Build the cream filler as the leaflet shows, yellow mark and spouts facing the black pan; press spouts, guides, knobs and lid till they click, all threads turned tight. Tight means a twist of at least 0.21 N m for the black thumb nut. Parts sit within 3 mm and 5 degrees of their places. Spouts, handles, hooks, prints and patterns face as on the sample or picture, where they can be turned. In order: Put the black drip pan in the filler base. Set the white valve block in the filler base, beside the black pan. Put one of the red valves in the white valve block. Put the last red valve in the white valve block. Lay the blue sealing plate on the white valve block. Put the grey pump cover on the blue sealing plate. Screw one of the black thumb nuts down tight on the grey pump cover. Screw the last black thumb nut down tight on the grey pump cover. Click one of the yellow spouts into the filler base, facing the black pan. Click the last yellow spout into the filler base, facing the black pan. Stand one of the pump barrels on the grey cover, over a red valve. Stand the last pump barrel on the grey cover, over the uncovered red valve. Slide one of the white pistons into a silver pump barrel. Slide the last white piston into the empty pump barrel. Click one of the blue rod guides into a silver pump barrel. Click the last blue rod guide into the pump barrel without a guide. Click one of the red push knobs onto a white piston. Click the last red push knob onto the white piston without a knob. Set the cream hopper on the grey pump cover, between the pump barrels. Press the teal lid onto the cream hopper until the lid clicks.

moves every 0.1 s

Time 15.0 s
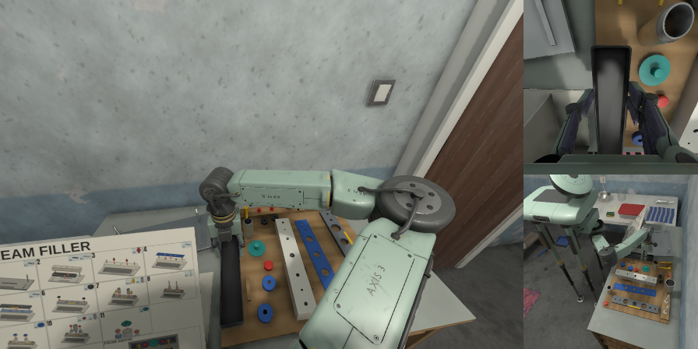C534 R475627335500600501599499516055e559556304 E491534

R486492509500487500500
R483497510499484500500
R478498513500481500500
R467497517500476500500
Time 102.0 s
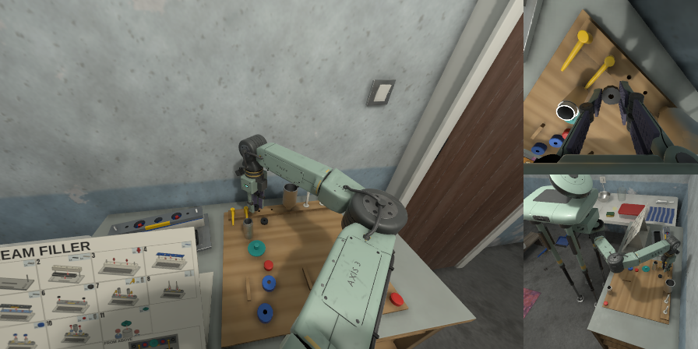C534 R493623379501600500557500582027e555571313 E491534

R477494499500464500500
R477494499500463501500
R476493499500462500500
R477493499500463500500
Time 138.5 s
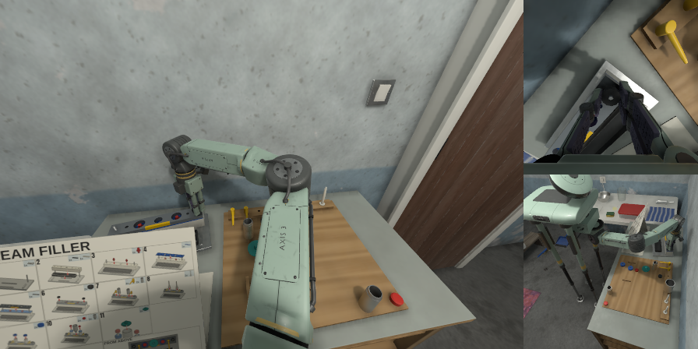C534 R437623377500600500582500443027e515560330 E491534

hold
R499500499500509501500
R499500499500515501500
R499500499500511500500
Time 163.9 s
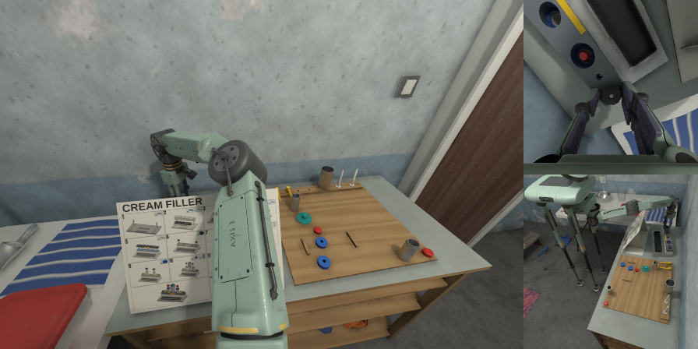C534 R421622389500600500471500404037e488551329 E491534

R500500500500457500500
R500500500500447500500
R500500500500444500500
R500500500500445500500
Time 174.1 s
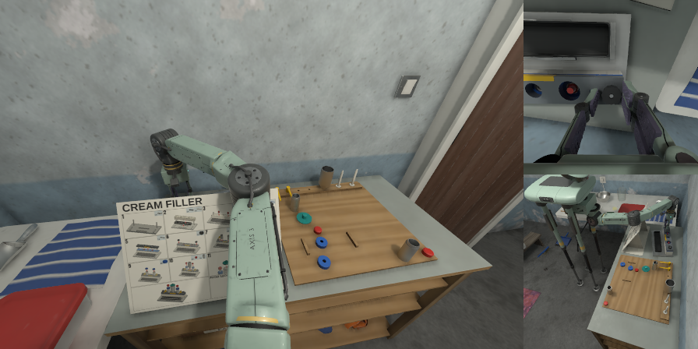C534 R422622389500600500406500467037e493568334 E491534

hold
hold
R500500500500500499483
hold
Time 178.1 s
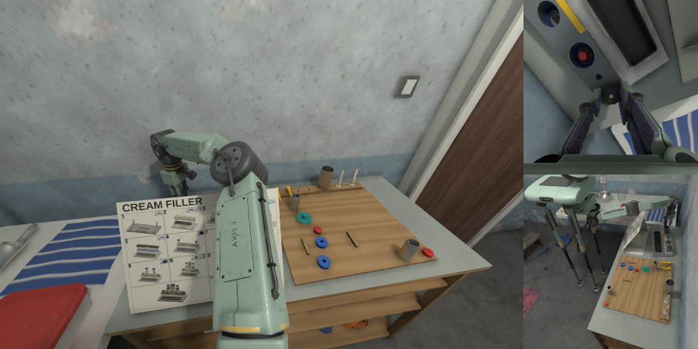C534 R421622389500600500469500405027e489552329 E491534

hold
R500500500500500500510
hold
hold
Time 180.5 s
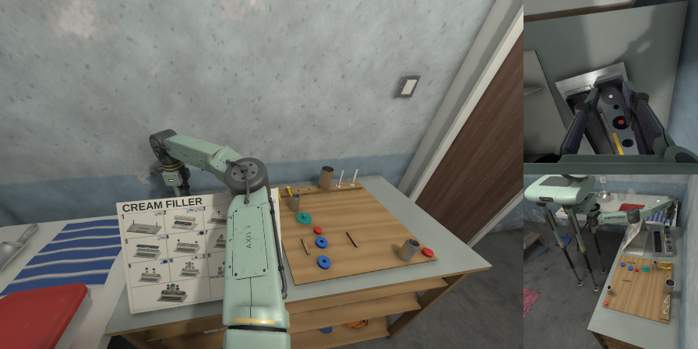C534 R421622389500600500497500600037e492563333 E491534

R501501500500444500500
R501500500500445500500
R500499500500444500500
R500500500500444500500
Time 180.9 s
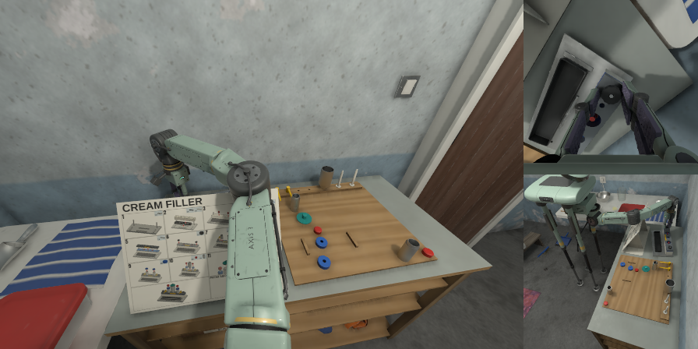C534 R422622389500600500416500555037e493565334 E491534

R500501500500445500500
R500500500500449500500
R500500501500468500500
R500500501500489500500
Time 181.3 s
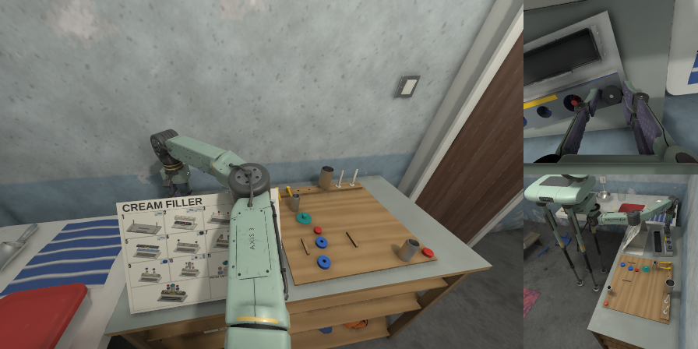C534 R422623389500600500400500499037e493567334 E491534

hold
hold
R500500500500500500483
hold
hold
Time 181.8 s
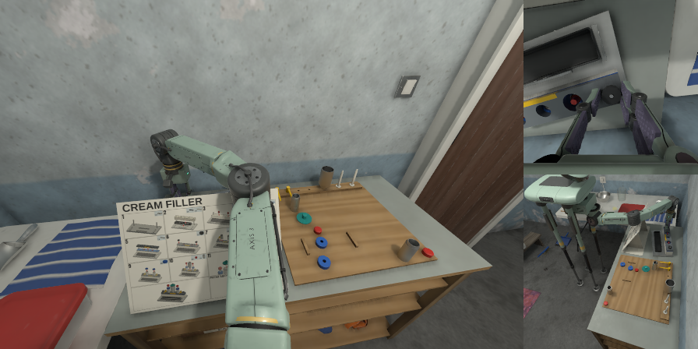C534 R422623389500600500400500498034e493567334 E491534

hold
hold
hold
R500500500500500499491
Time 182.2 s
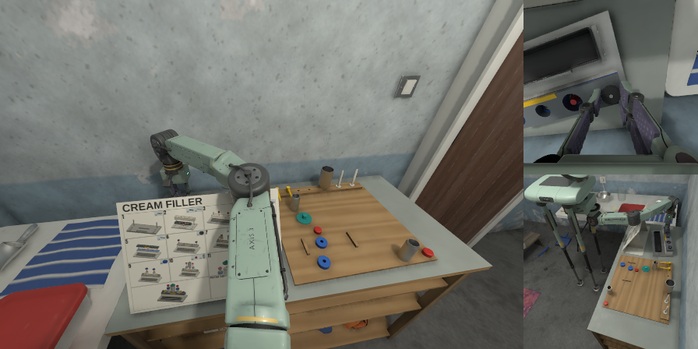C534 R421623389500600500400500498027e493567334 E491534

hold
R501500500500514500500
R501500499500537500500
R500500499500553500500
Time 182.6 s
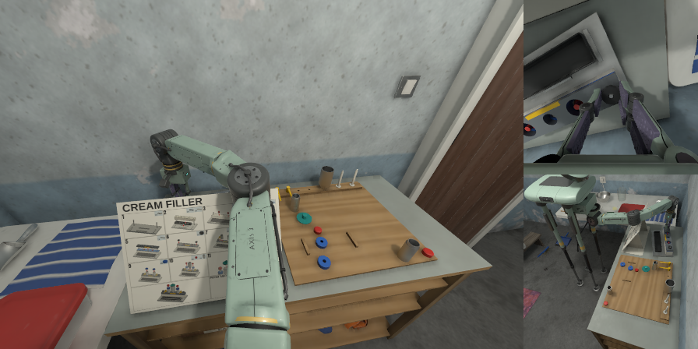C534 R422623389500600500403500524027e493567334 E491534

R500500499500558500500
R500500499500560500500
R500500500500559500500e498493499
R500500500500558500500
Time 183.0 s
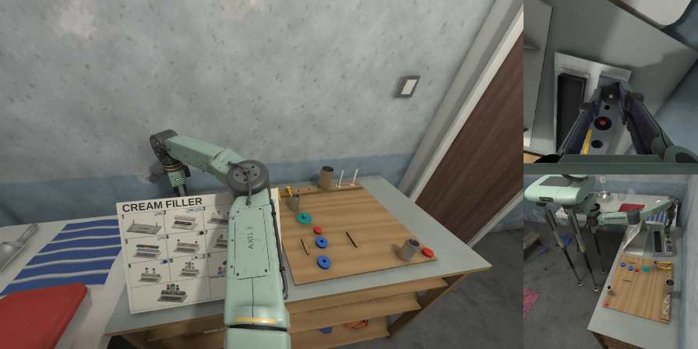C534 R421623389500600500447500585027e493565333 E491534

R500500500500559500500
R499500500500559500500
R499500500500560500500
R499500500500559500500
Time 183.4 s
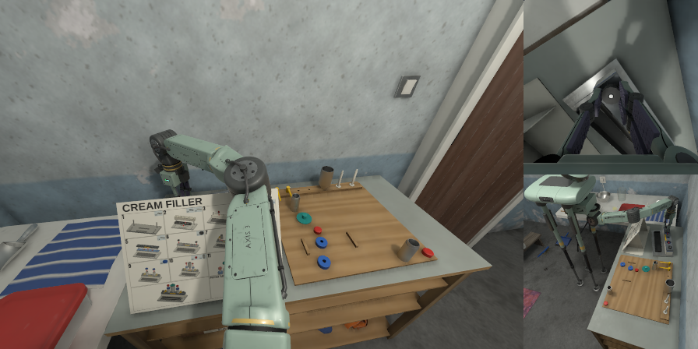C534 R421623389500600500542500591027e492562333 E491534

R500500501500560500500
R500500501500558500500
R500500501500560500500e497491497
R500500501500559500500
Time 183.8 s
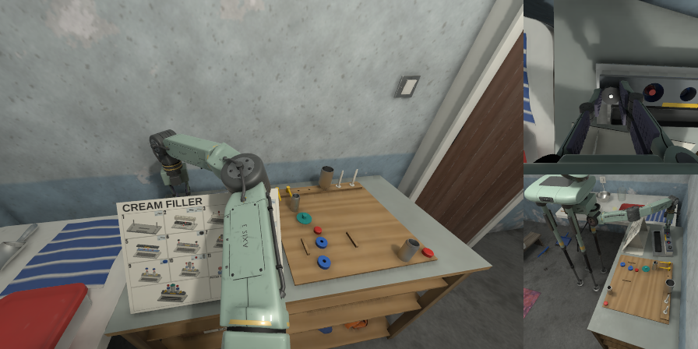C534 R421623389500600500597500525027e491559332 E491534

R500500501500560500500
R500500501500559500500
R501500501500559500500
R501500501500559500500
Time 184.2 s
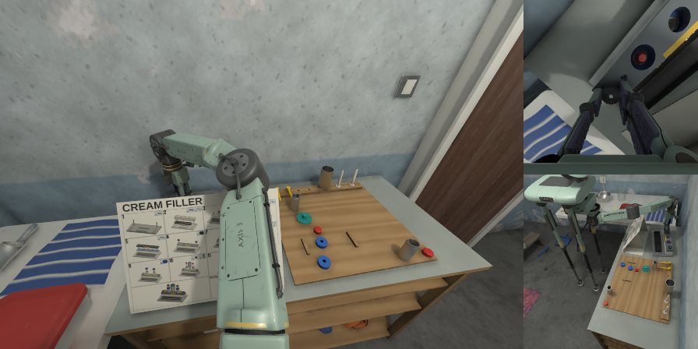C534 R421623389500600500580500440027e490556331 E491534

R501500501500559500500
R501500501500552500500
R501500501500540500500
R501500501500530500500
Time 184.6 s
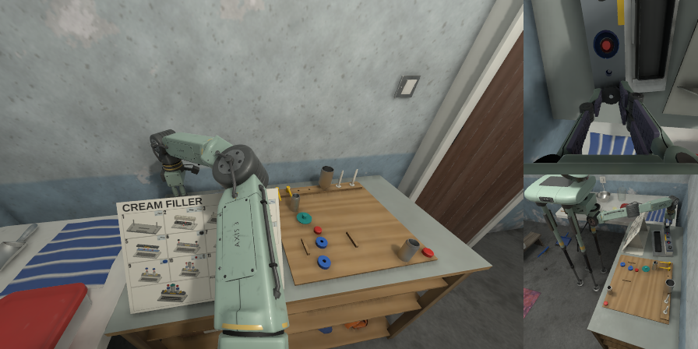C534 R421623389500600500523500403027e489554330 E491534

R501500500500527500500
R501500500500526500500
R501500500500527500500
R501500500500521500500
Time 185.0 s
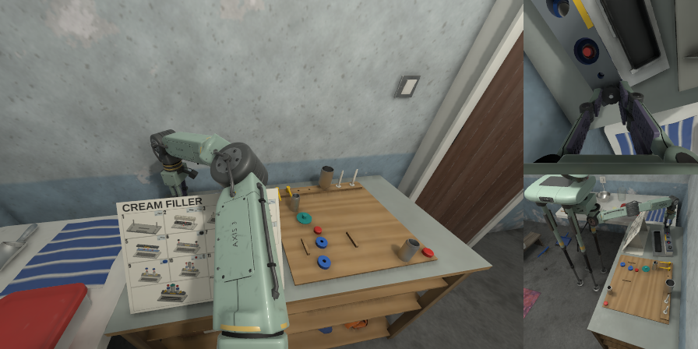C534 R421623389500600500482500402027e489552330 E491534

R501500500500510500500
hold
R500500500500500500500
hold
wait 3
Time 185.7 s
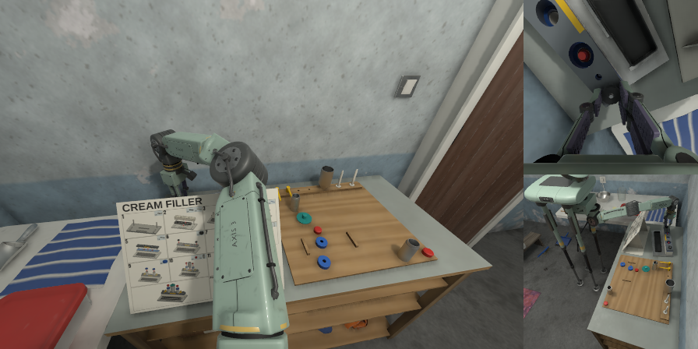C534 R421623389500600500469500405027e489552329 E491534

R500500500500506500500
R500500500500510500500
R500500500500508500500
hold
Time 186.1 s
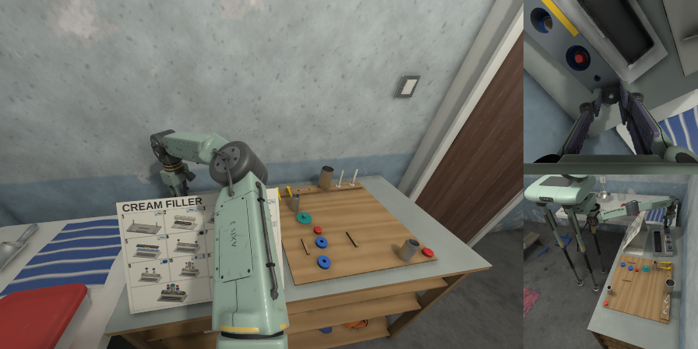C534 R421623389500600500460500408027e488552329 E491534

hold
R500500500500505500500
R500500500500508500500
R500500500500507500500
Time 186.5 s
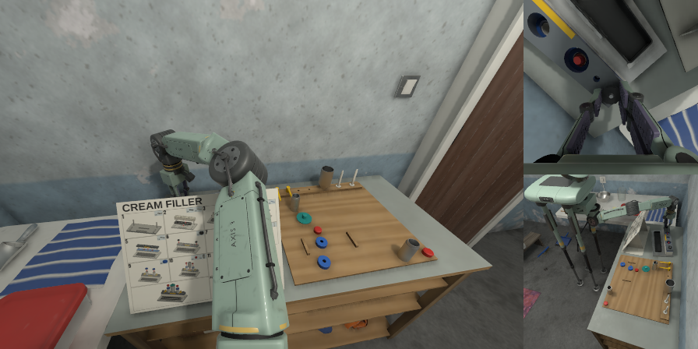C534 R421623389500600500454500411027e488551329 E491534

hold
hold
R500500500500501500511
hold
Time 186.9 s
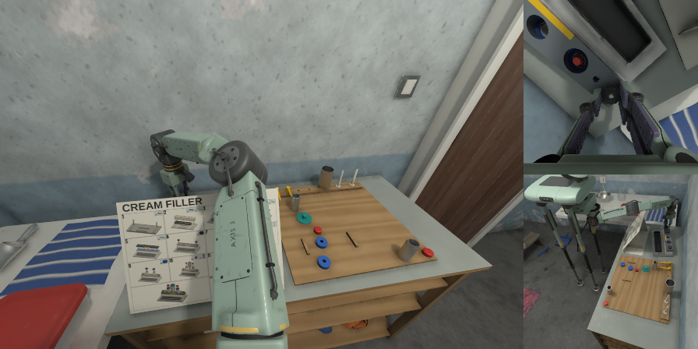C534 R421623389500600500453500411027e488551329 E491534

hold
hold
hold
hold
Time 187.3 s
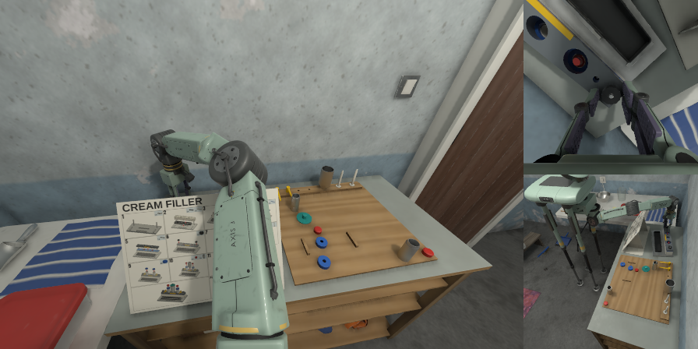C534 R421623389500600500453500412038e488551329 E491534

R500492500
R501482500
R505469501
R511461503
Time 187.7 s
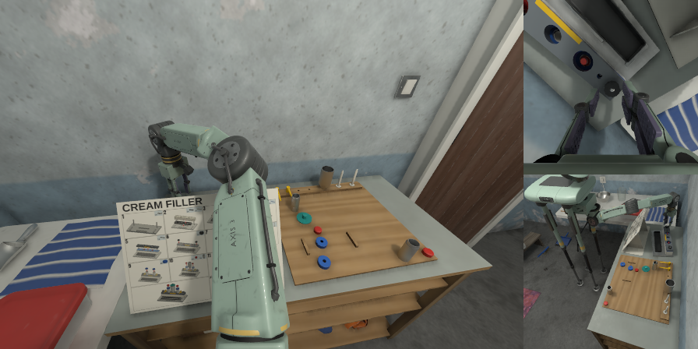C534 R423613390499600500453500412038e489548328 E491534

R520465506
R527477508500499500492
R524489507500494500500
R518496505500488500500e514502502
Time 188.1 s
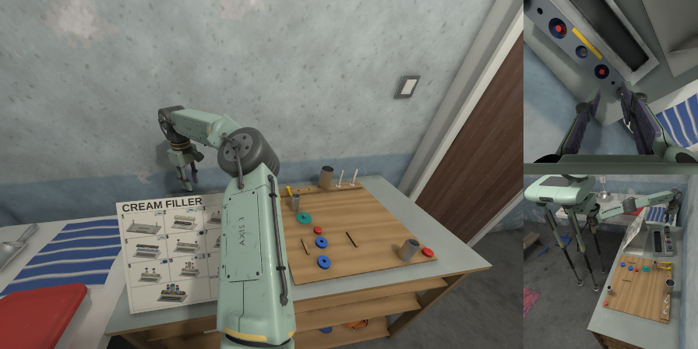C534 R432604392499600501458500409032e494544326 E491534

R513500504501482500500e515509505
R513501504501478500500e517514506
R519502506501478499500e519511503
R527503508501480499500e522510503
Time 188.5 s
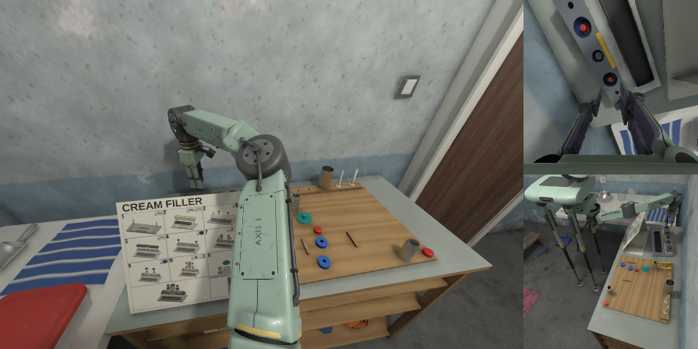C534 R440604395499600502489502401030e502548328 E491534

R537504511501477500500e530512502
R546505514501473500500e534511500
R551505515502471499500
R550505514502471499500
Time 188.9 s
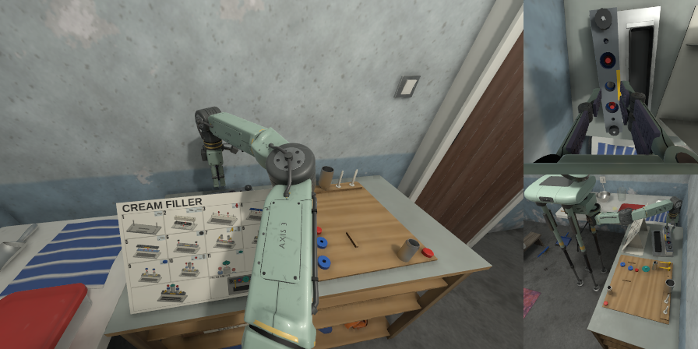C534 R460607400499600504529504404030e515552328 E491534

R551506515502470499500
R551506515502470498500
R550505515502471498500
R550505515502471498500
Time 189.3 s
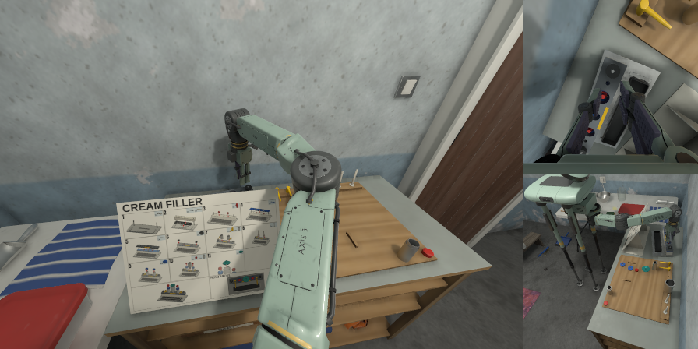C534 R482609407499600506567506426030e527555325 E491534

R551505515502470498500
R551505515502470498500
R551505515502470498500
R549505514502471497500
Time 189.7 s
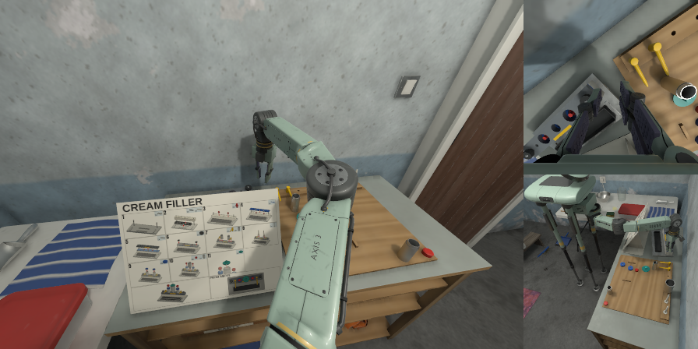C534 R505611413498600508593505463030e535560323 E491534

R548505514502471497500
R546505514502472497500
R539504512502476497500
R529504509502480498500
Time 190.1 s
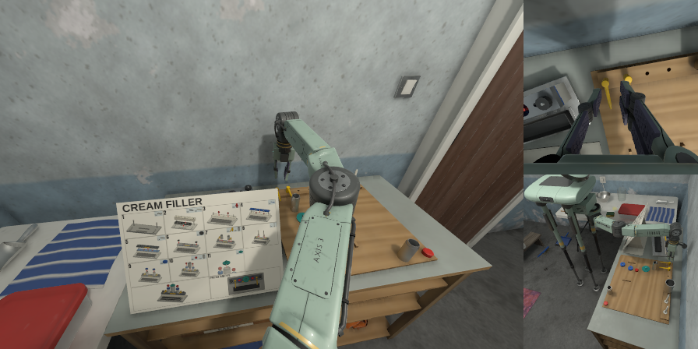C534 R522613418498600510600502498030e537563323 E491534

R518502506502484498500
R512503504502488498500
R512511503501493499500
R514519504
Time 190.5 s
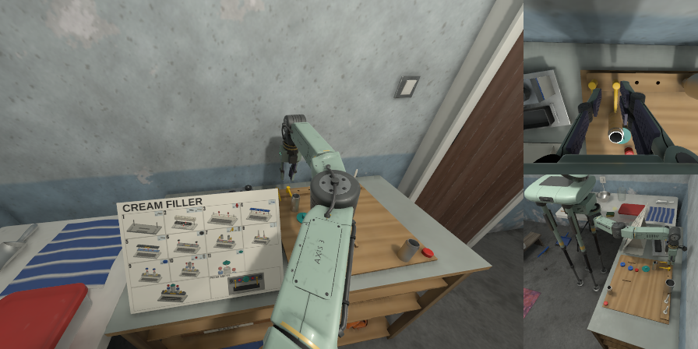C534 R529616420498599512599500516030e538566324 E491534

R510519503
R503513501
R500506500
hold
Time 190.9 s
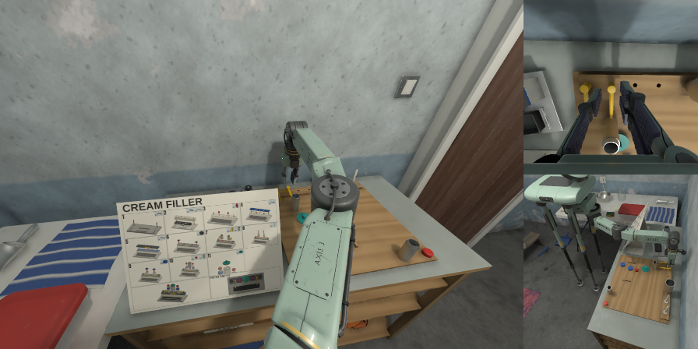C534 R532622421498599512599500516030e539569324 E491534

hold
hold
R500505500
R501512499
R501518499
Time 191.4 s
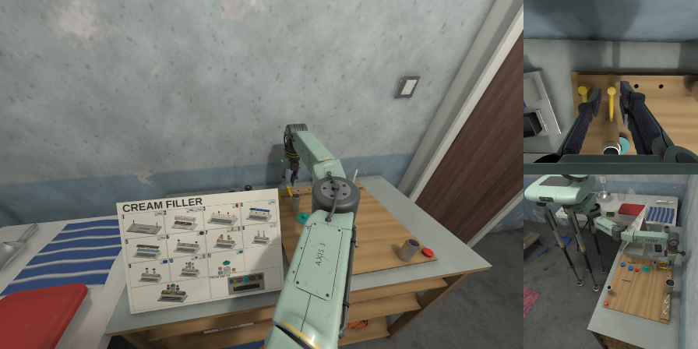C534 R532625421498599512599500516030e539570324 E491534

R501520499
R501517500
R501511500
R500504500
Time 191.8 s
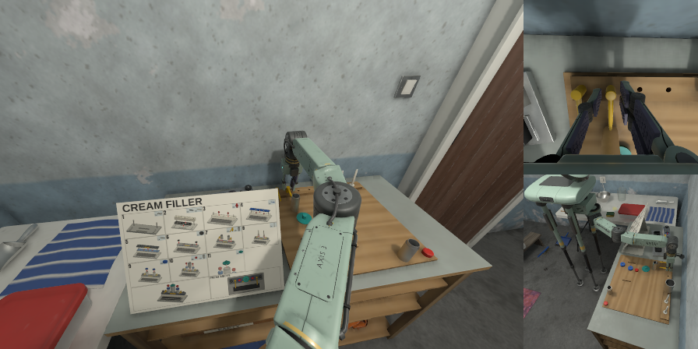C534 R532631421498599512599500516030e541573323 E491534

hold
hold
R500500500500500500470
hold
R500500500
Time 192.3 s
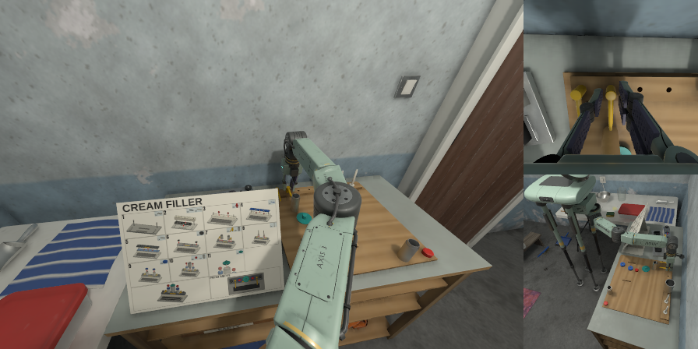C534 R532631421498599512599500516023e541573323 E491534

hold
hold
hold
hold
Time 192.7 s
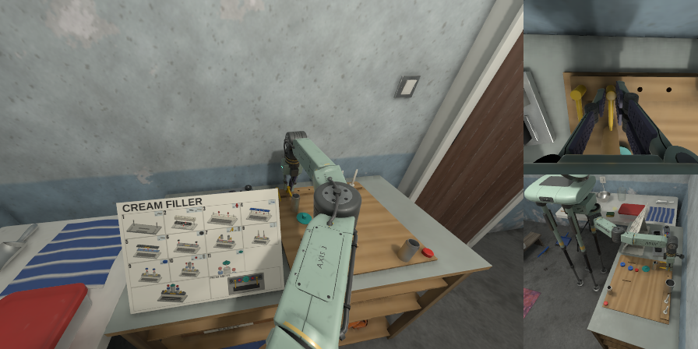C534 R532631421498599512599500516016e541573323 E491534

hold
hold
hold
R500493500
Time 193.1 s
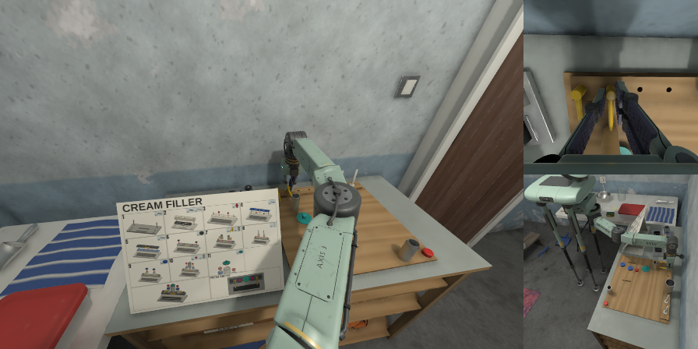C534 R532631421498599512599500516015e541573323 E491534

R499484500
R494470499
R487462497
R474465493499498499500
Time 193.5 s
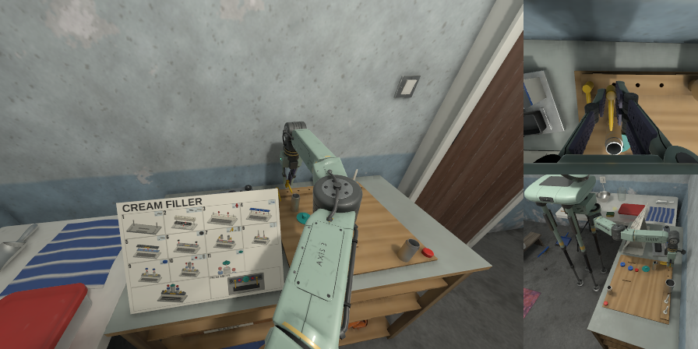C534 R529620420498599512599500516015e540567323 E491534

R462474491498496499500
R455483490498495499500
R452489488498495499500
R450491488498495499500
